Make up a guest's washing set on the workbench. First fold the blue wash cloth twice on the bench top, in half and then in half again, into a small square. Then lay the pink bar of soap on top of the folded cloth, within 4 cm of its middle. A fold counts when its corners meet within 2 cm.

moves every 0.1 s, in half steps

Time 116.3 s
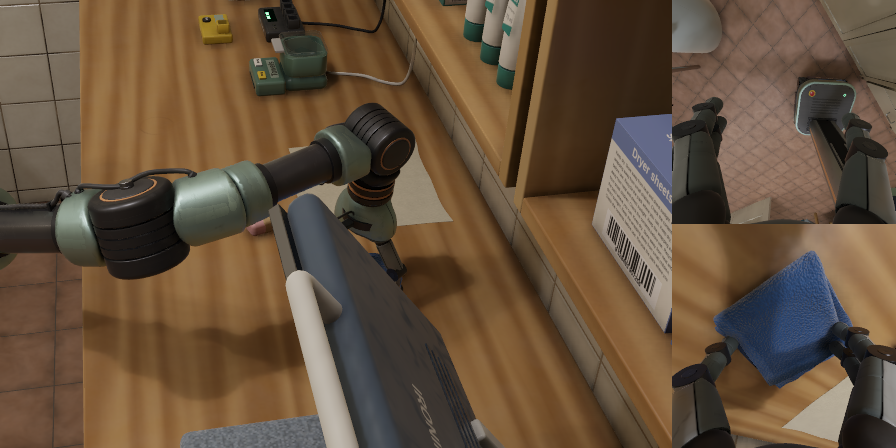C537 R513721513493600506424491564104t500439646i512560646m488560646e448669470 L297723634500600500583500444126t500575645i512426647m488426647e225649605

hold
hold
R496502500t500492500i500508500m500508500
R492502500498498500500t500491499i500509500m500509500
R492502502498496500500t500491499i500509500m500509500
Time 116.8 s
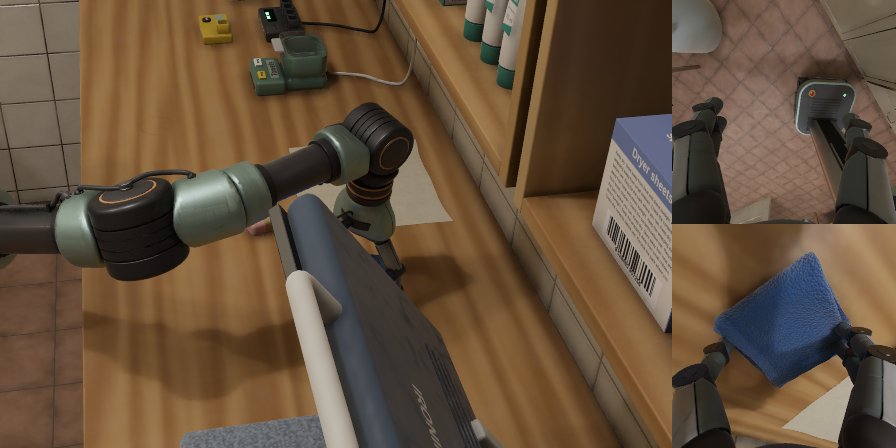C537 R512722514494600506424491564116t500433646i512566646m488566647e448669470 L297723634500600500583500444126t500575645i512426647m488426647e225649605

R492502502i500505500m500505500
R492500502500498500500
R494500500500498500500i500501500
R494500500500498500500t500503501
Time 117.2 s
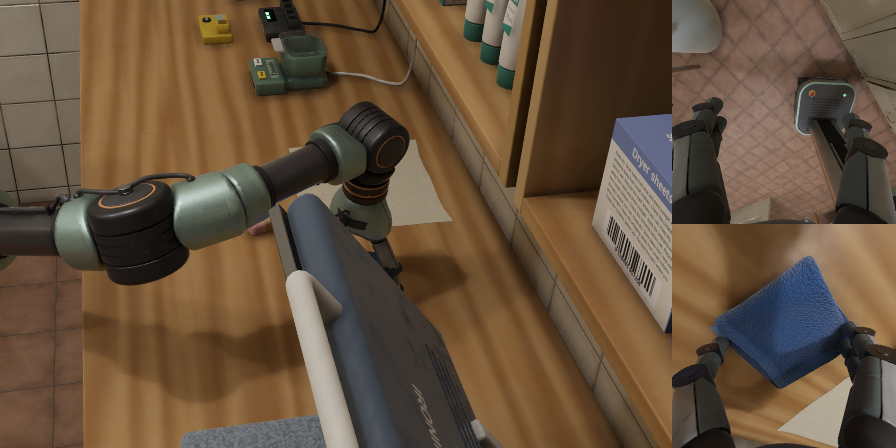C537 R511722514494600505423492563125t500428645i512571646m488570647e447670469 L297723634500600500583500444126t500575645i512426647m488426647e225649605

R496498500t500508502i500496501m500497501
R498488500t500513503i500493502m500493502
R498478500t500515503i500490503m500491503
R498468498m500492502
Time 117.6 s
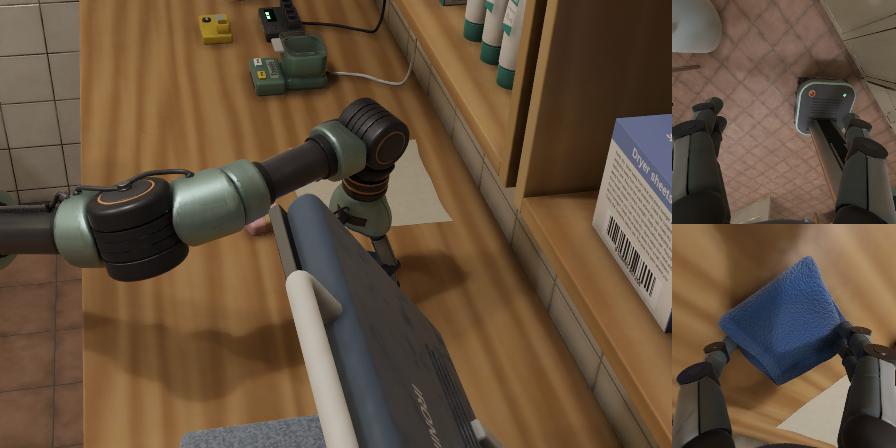C537 R511720514493600505422492562108t500440647i512565648m488565648e447668470 L297723634500600500583500444126t500575645i512426647m488426647e225649605

R500462500500498498500
R512460514496494494500t500501500i500499500m500499500
R526464530492490488500t500487497i500506497m500506497
R536474544492488488500
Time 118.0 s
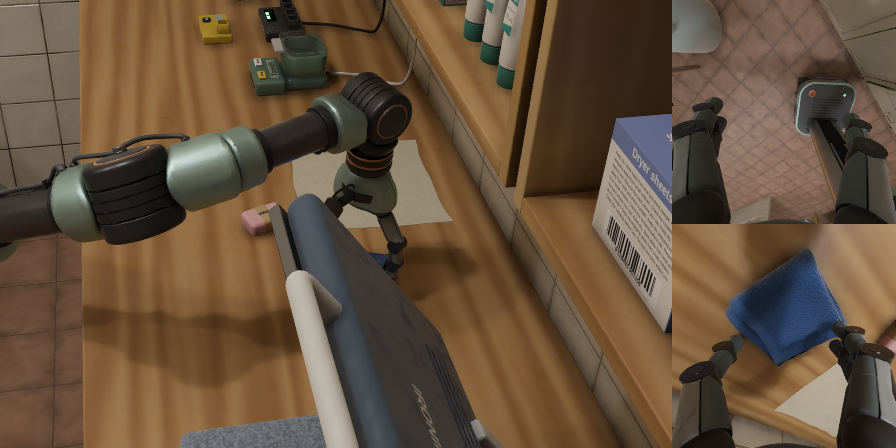C537 R514713517497600502419497559102t500442648i512562649m488562649e446659477 L297723633500600500583500444126t500575645i512426647m488426647e225649605

R542482550496488492500i500505498
R550490554500490496500
R554494558504490496500t500498500
R544498552506492496500t500499500
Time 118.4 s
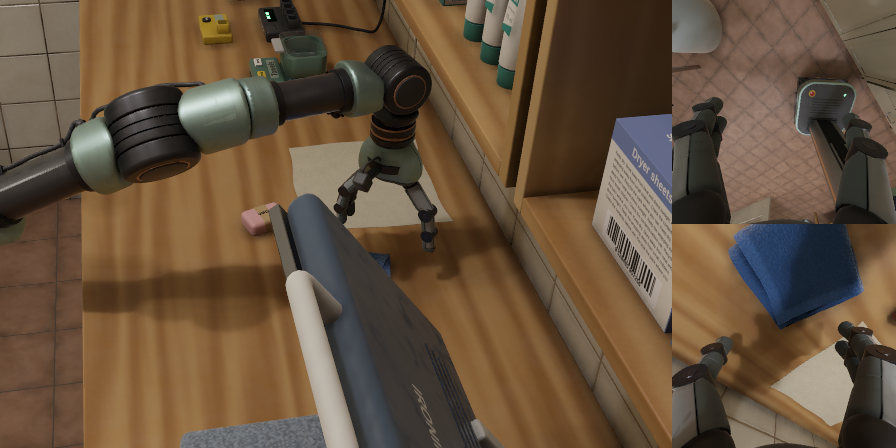C537 R525710529501600501415500552118t500432645i512567647m488567646e450656500 L297723634500600500583500444126t500575645i512426647m488426647e225649605

R528498536504496496500
R514496516
R504496502502498498500
R498498498
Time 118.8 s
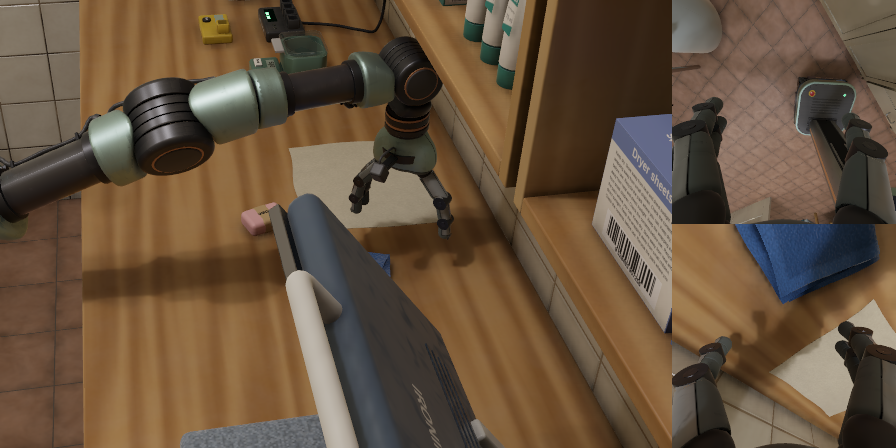C537 R529710534503600503414501550118t500432645i512567647m488567646e452660509 L297723634500600500583500444126t500575645i512426647m488426647e225649605

hold
R492496500500502500500t500505500i500496500m500495500
R468484510498510502500t500513500i500488500m500487500
R440470520498516502500m500488500
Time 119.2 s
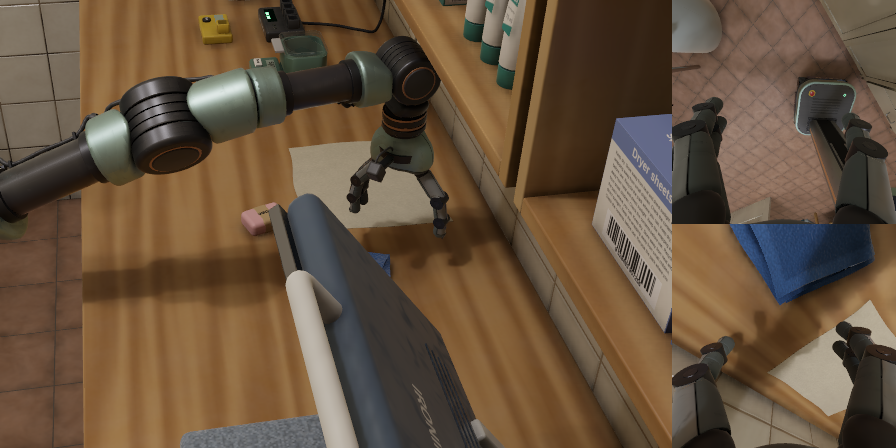C537 R528710534502600503414501551113t500435646i512564647m488564647e450657506 L297723634500600500583500444126t500575645i512426647m488426647e225649605

R422464526496522502500t500508500i500489500m500488500
R416468526496526502500t500505500i500489500m500488500
R416480528498528502500t500504500i500489500m500488500
R414490528500528502500t500506500i500490500m500495500
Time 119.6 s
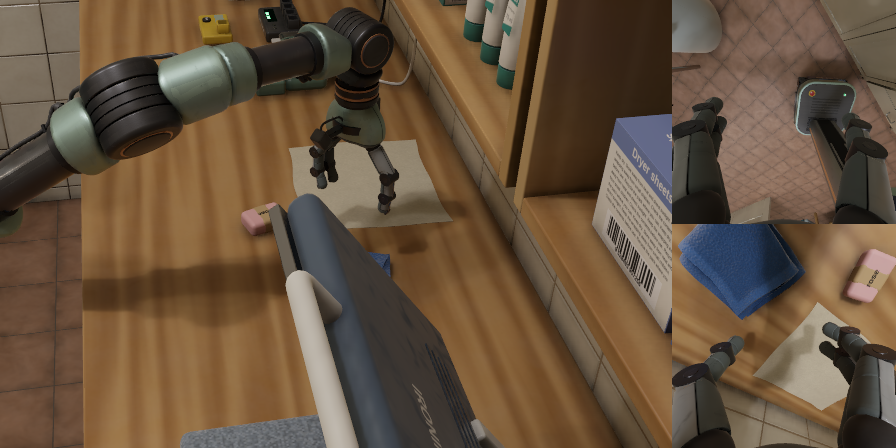C537 R510703541502600500426501567084t500446646i512548647m488546646e443646496 L297723634500600500583500444126t500575645i512426647m488426647e225649605

R412500528500532502500t500507500i500495500m500496500
R408510530500536502500t500509500i500497500
R412520530500536502500t500499500i500498500m500496500
R420526528502530502500t500502500i500494500m500493500
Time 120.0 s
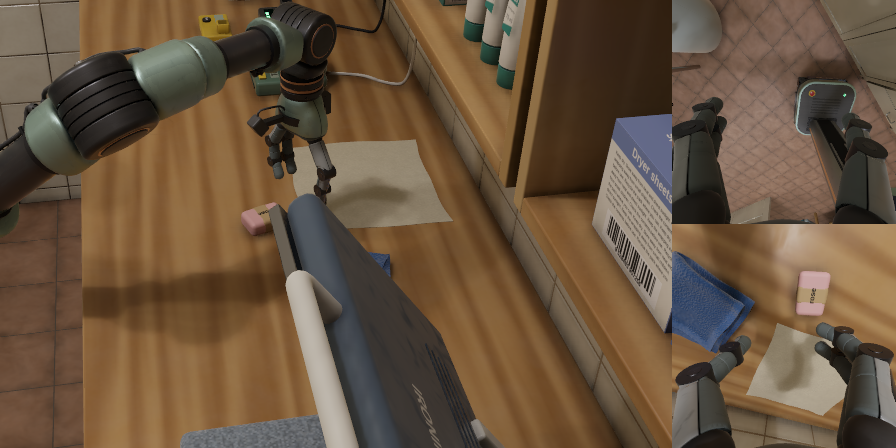C537 R491706547501600499444501583072t500454646i512543647m488543646e437641489 L297723634500600500583500444126t500575645i512426647m488426647e225649605

R434532522500520504500t500503500i500499500m500499500
R452538518496510508500t500500499
R470538512496502510500t500504500i500499500m500499500
R484530508496500510500t500502500i500501500m500502500
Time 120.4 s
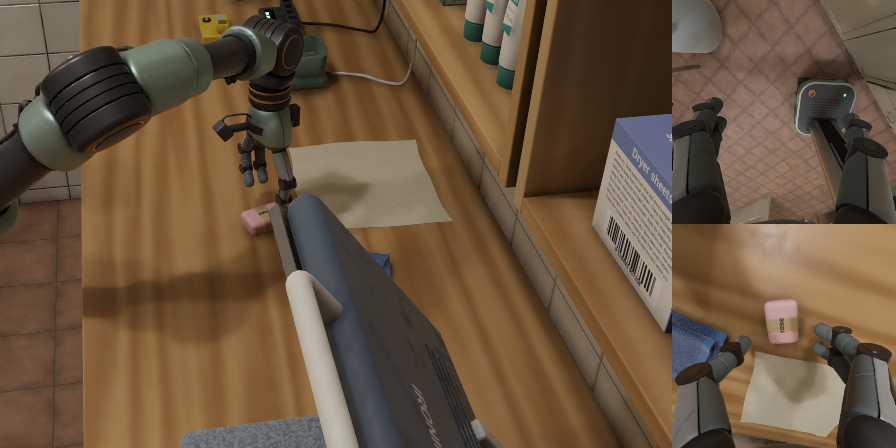C537 R481712551498600497452501588069t500454645i512541647m488541646e436640490 L297723634500600500583500444126t500575645i512426647m488426647e225649605

R492516502498500508500
hold
hold
hold
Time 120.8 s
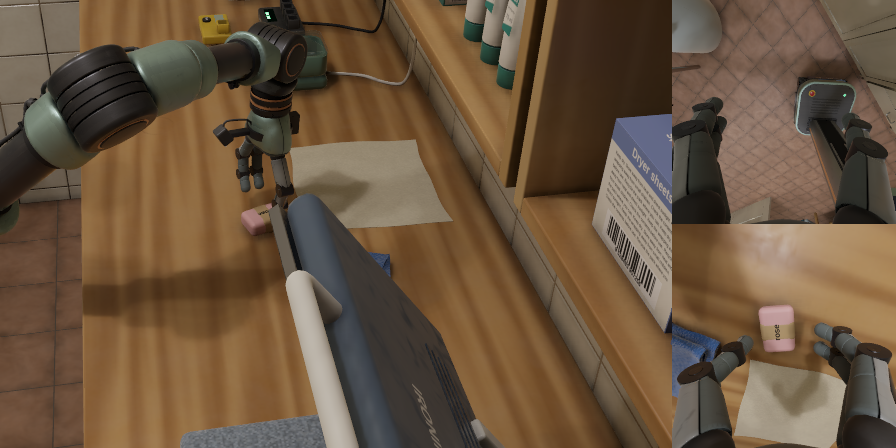C537 R479716552493600496452500588068t500457646i512541647m488542646e437640491 L297723634500600500583500444126t500575645i512426647m488426647e225649605

hold
hold
R500500498
hold
R500498498
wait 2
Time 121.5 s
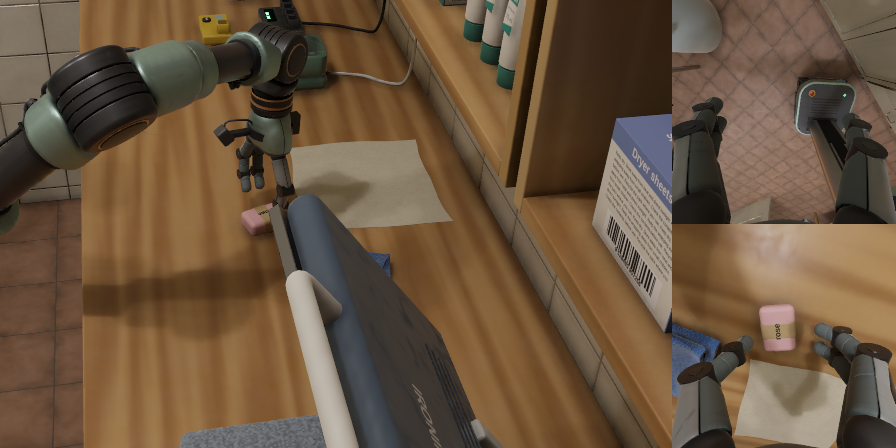C537 R479716552493600496452500588068t500457646i512541647m488542646e437640491 L297723634500600500583500444126t500575645i512426647m488426647e225649605

R502506492
R504516484
R502520486
R500520492
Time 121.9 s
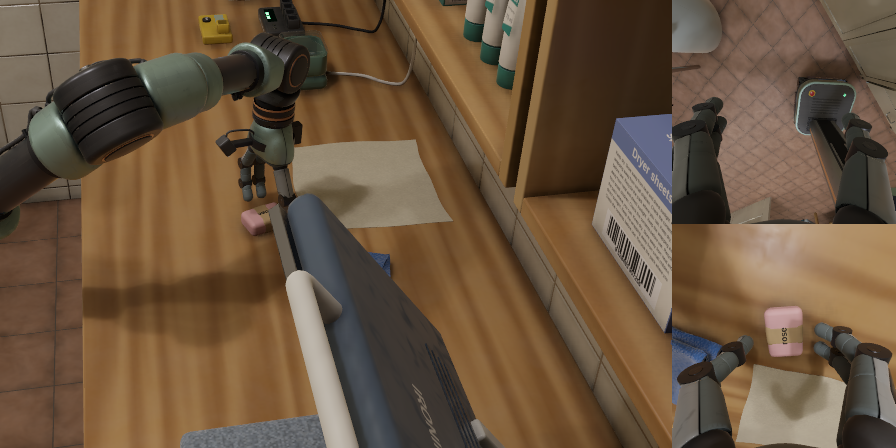C537 R480719550493600496452500588068t500457646i512541647m488542646e439643489 L297723634500600500583500444126t500575645i512426647m488426647e225649605

R498524496
R496524498
R496514500
R498504500
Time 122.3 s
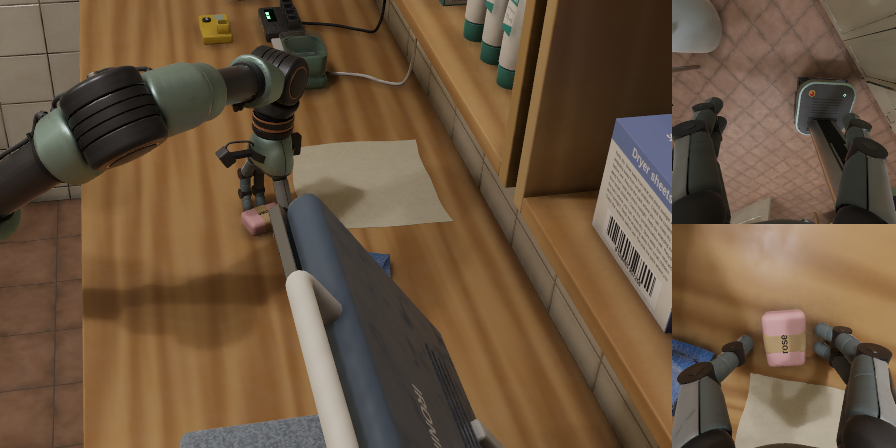C537 R480723550493600496452500588068t500457646i512541647m488542646e440645488 L297723634500600500583500444126t500575645i512426647m488426647e225649605

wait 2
Rt500504500i500496500m500496500
Rt500505500i500495500m500495500
Rt500505500i500495500m500495500
Rt500505500i500495500m500495500
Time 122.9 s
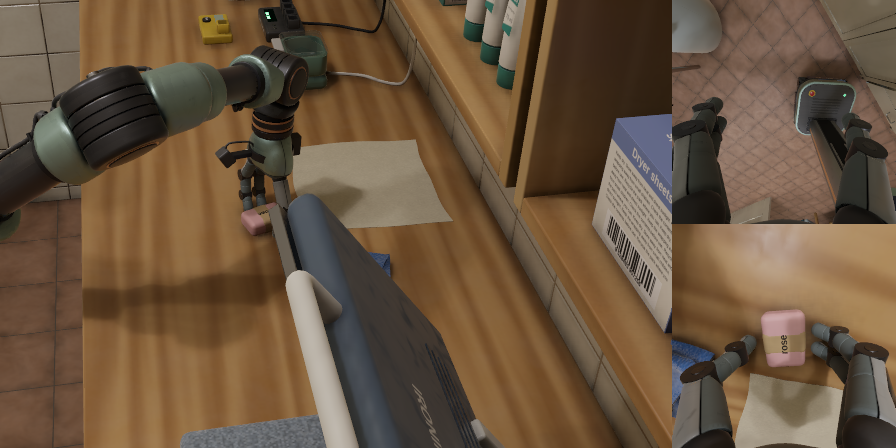C537 R480723550493600496452500588060t500461646i512537647m488538646e440645488 L297723634500600500583500444126t500575645i512426647m488426647e225649605

Rt500505500i500495500m500495500
Rt500505500i500495500m500495500
Rt500505500i500495500m500495500
Rt500505500i500495500m500495500
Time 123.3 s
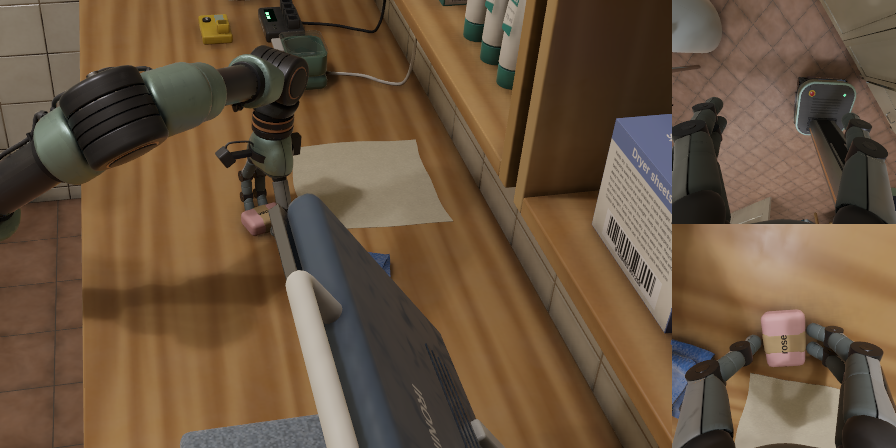C537 R480723550493600496452500588050t500466646i512533647m488533647e440645488 L297723634500600500583500444126t500575645i512426647m488426647e225649605

Rt500505500i500494500m500495500
Rt500505500i500494500m500495500
Rt500502500i500494500m500495500
Rt500503499i500498499m500498500
Rt500509498i500494498m500495499
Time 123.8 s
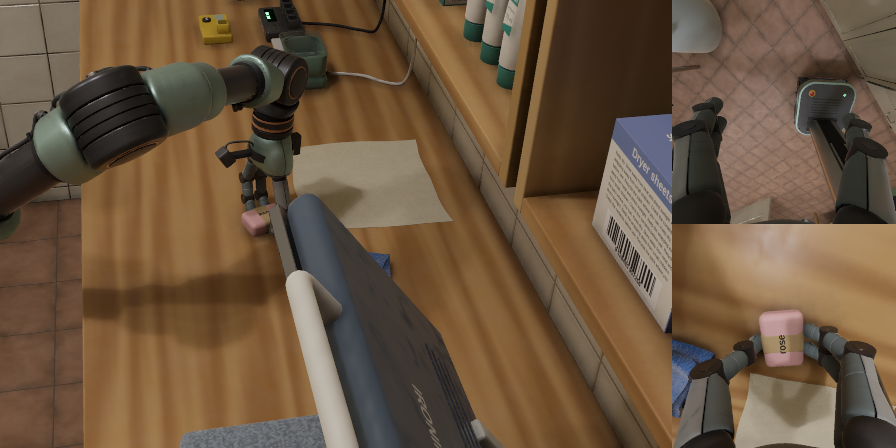C537 R480723550493600496452500588041t500470646i512527647m488528647e440645488 L297723634500600500583500444126t500575645i512426647m488426647e225649605

Rt500514496i500491497m500492498
R498496498t500515496i500490497m500491497
R498486498t500515496i500489497m500490497
R500476498
R502462494502502498500
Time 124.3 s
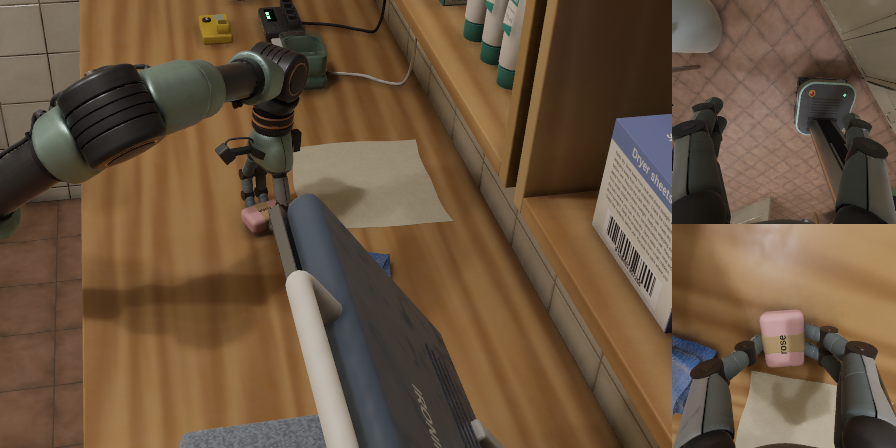C537 R480721550493600496452500588039t500471645i512527647m488528646e439644488 L297723634500600500583500444126t500575645i512426647m488426647e225649605

R506452488502502494500t500514496
R516444476504506490500
R526444464506512490500
R534464454504516494500
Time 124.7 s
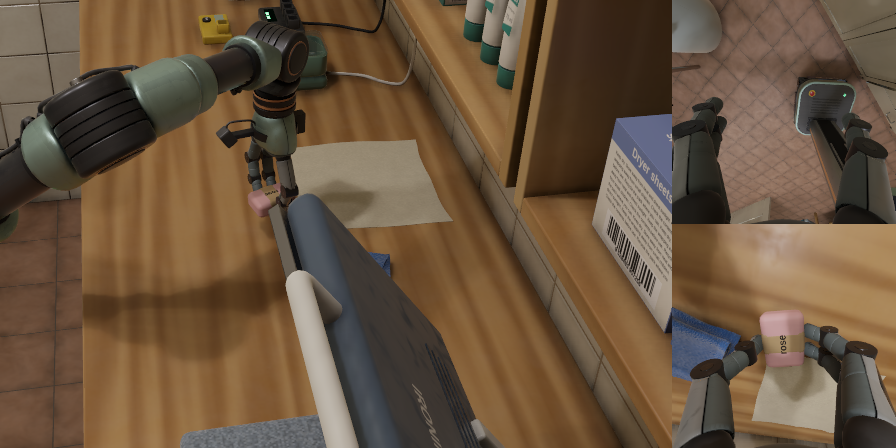C537 R483710546499600499456500590039t500471645i512527647m488528646e437644482 L297723634500600500583500444126t500575645i512426647m488426647e225649605

R542484448502522498500
R552496442500530502500
R560498434500540504500
R564496424498546506500
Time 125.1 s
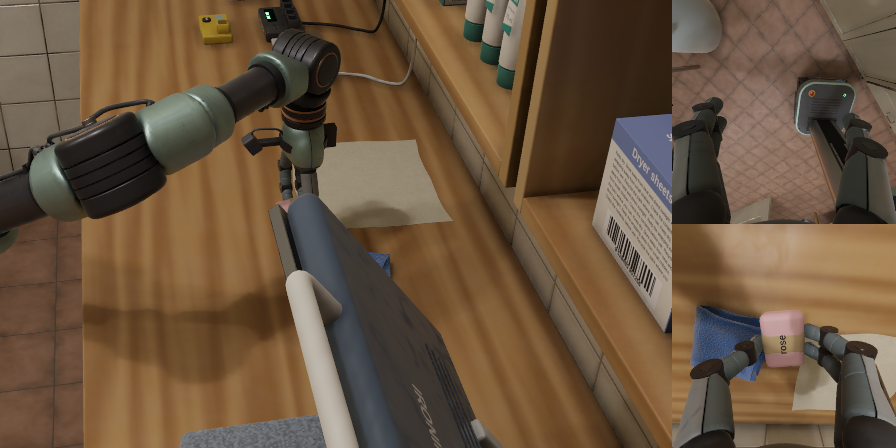C537 R495709533498600501477499597039t500471645i512527647m488528646e441653475 L297723634500600500583500444126t500575645i512426647m488426647e225649605

R566496420498550508500
R556496434498544508500
R540498454498532506500
R520496476496516502500
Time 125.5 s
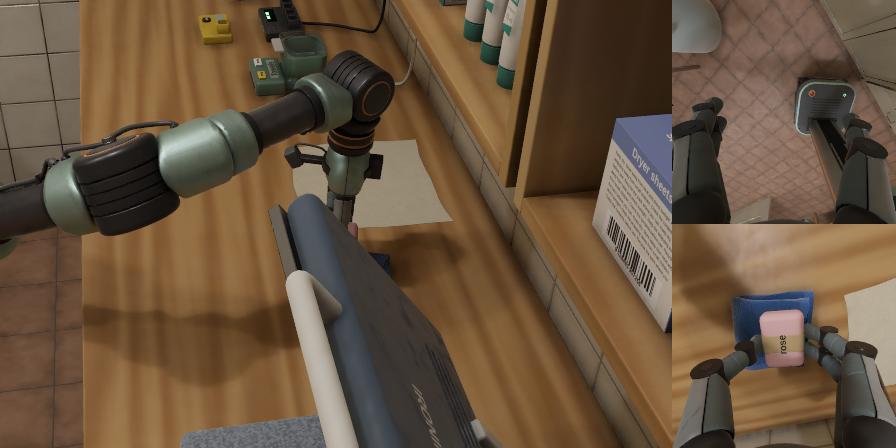C537 R507709520492600501508499600039t500471645i512527647m488528646e445657475 L298723634500600500583500444126t500575645i512426647m488426647e225649605

hold
hold
hold
hold
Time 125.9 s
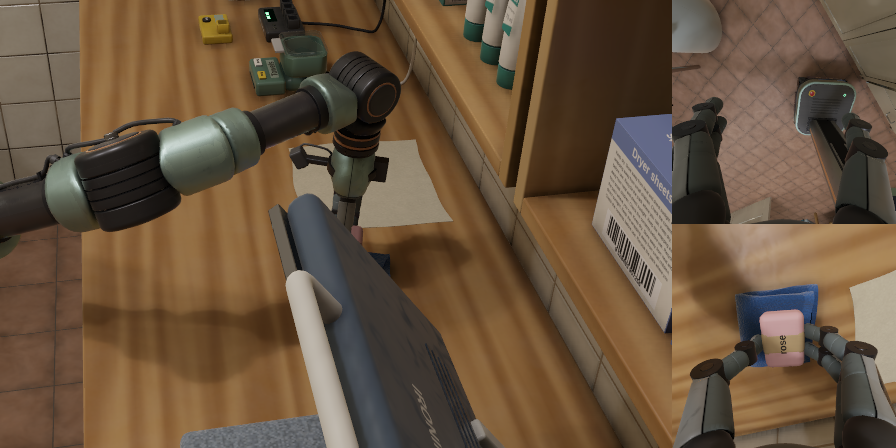C537 R507708519492600500510501600039t500471645i512527647m488528646e445657476 L297723634500600500583500444126t500575645i512426647m488426647e225649605

hold
R504518492
R508538484
R508542486
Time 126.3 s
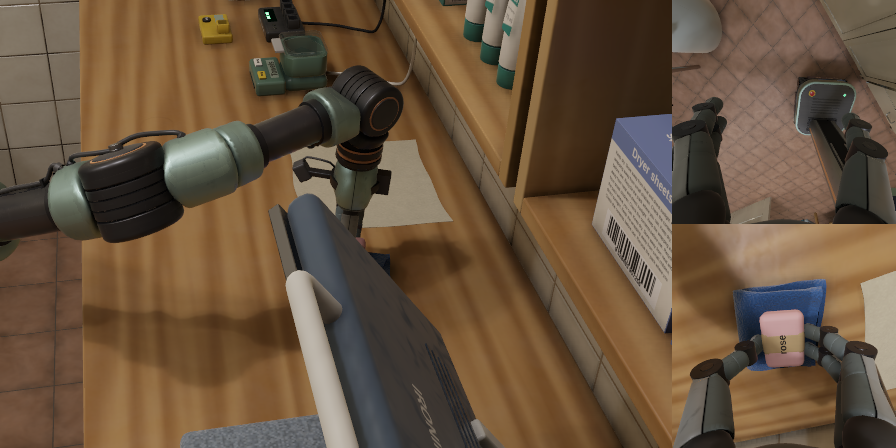C537 R509714517492600500510501600039t500471645i512527647m488528646e446660475 L297723634500600500583500444126t500575645i512426647m488426647e225649605

R504532492
R498522498
R496514500
hold
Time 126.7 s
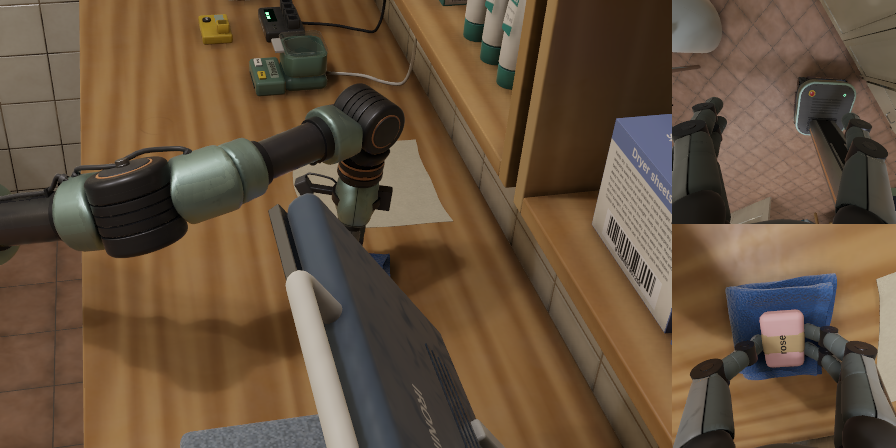C537 R509719517492600500510501600039t500471645i512527647m488528646e447664473 L297723634500600500583500444126t500575645i512426647m488426647e225649605

R498500498
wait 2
Rm500490498
Rt500508498i500494499m500495499
Rt500498500i500503500m500503500
Rt500491500i500510500m500509500
Rt500490500i500510500m500510500
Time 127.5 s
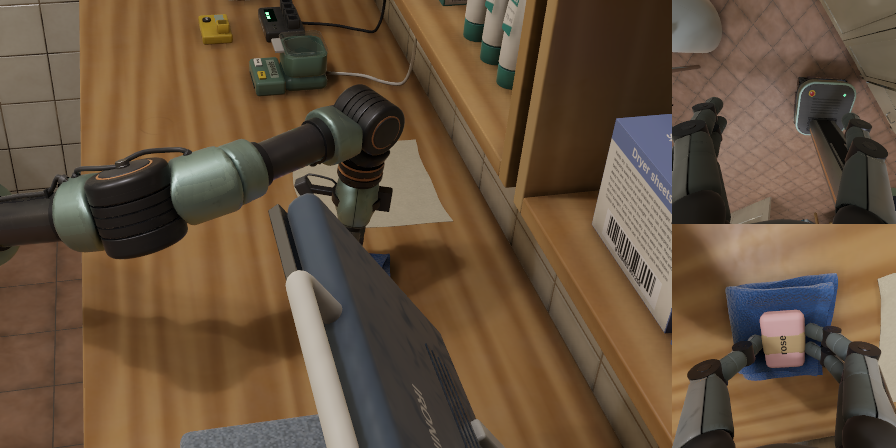C537 R509719516492600500510501600049t500467645i512532647m488532646e447664473 L297723634500600500583500444126t500575645i512426647m488426647e225649605

Rt500491500i500508500
Rt500496500m500504500
Rt500499500i500501500m500501500
R498496500
R500486500
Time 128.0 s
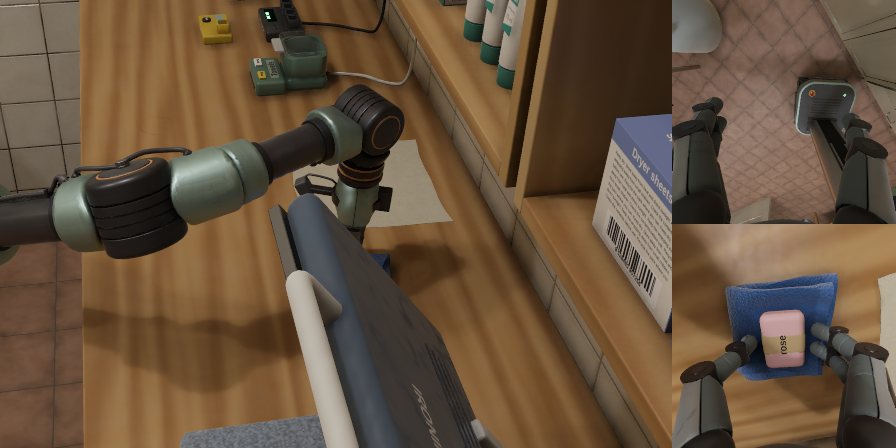C537 R509719516492600500510501600060t500461645i512538647m488537646e447664473 L297723634500600500583500444126t500575645i512426647m488426647e225649605

R500474500
R498468498
R498464498
R492460498502500498500
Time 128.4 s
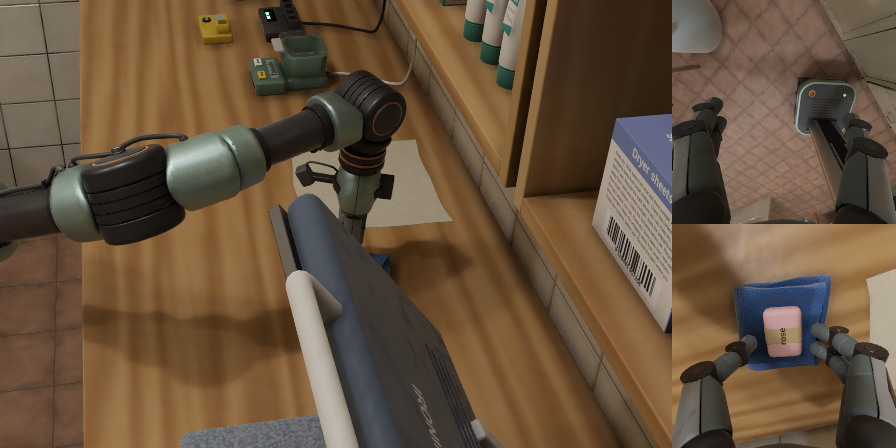C537 R509713516493600500510501600060t500461645i512538647m488537646e446660475 L297723634500600500583500444126t500575645i512426647m488426647e225649605

R482456496500500496500
R464450492500500492500
R448448490500500490500
R446458490498500488500
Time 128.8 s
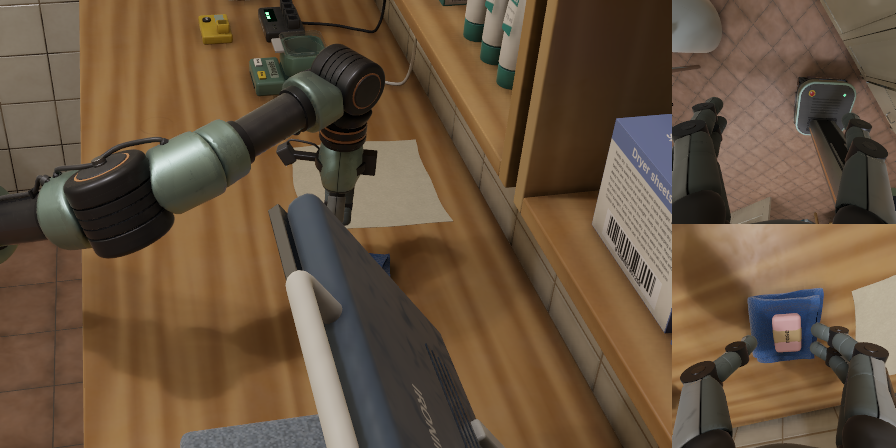C537 R503703515498600500510500600060t500461645i512538647m488537646e442661467 L297723634500600500583500444126t500575645i512426647m488426647e225649605

R452472492494500490500
R456480494488500492500
R460482494484500492500
R460484494480500492500
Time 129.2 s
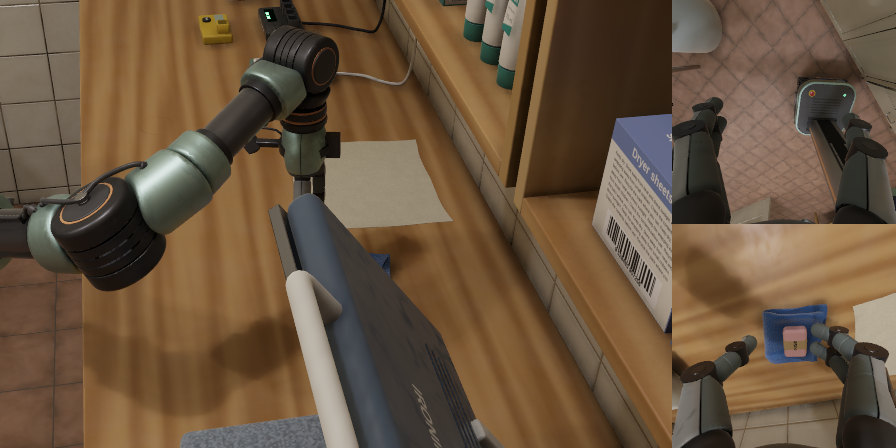C537 R494698514506600493510507599060t500461645i512538647m488537646e441665462 L297723634500600500583500444126t500575645i512426647m488426647e225649605

R462486494478500492500
R462488496474502492500
R464490496470502492500
R466492496466502494500
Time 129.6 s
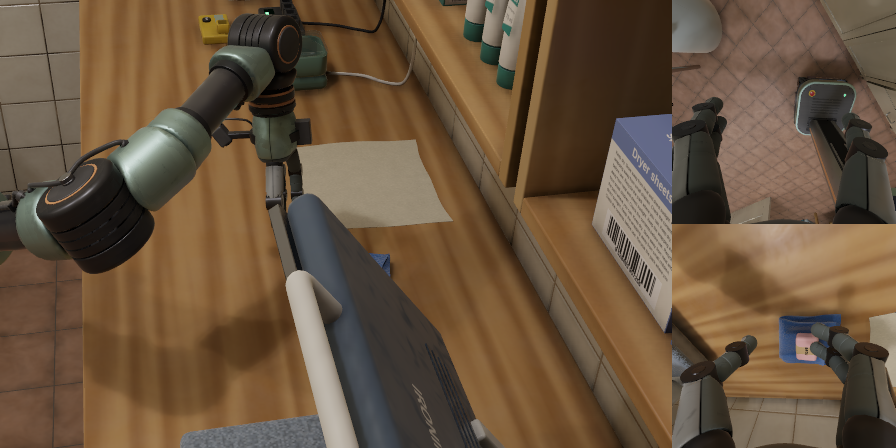C537 R487696513512596474512525596060t500461645i512538647m488537646e437658463 L297723634500600500583500444126t500575645i512426647m488426647e225649605

R470496498464500494500
R476498498470500496500
R484498498480500496500
R492498498490500498500
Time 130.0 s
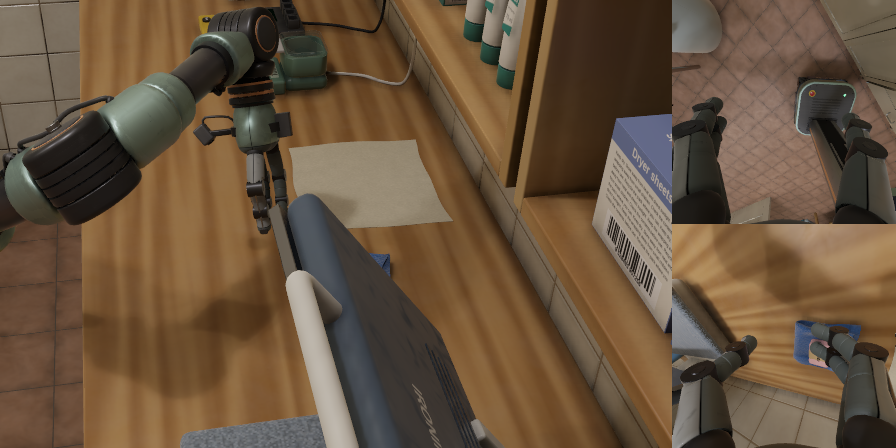C537 R482695512515587454513544589060t500461645i512538647m488537646e434648469 L297723634500600500583500444126t500575645i512426647m488426647e225649605

hold
hold
hold
hold
